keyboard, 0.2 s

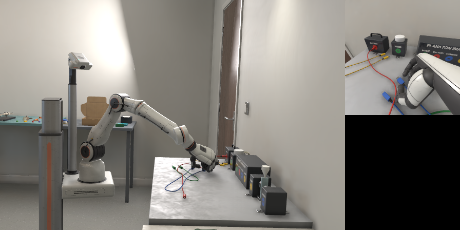R 189 492 1890, 2 85 53, 100 0 -4, 19, tips 24 39 155, 24 95 157, 9 62 105, -14 57 94, -31 55 84. Base. Camera 507, 0 11 99, 100 -3 0

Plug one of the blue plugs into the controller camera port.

> f3 w2 e1
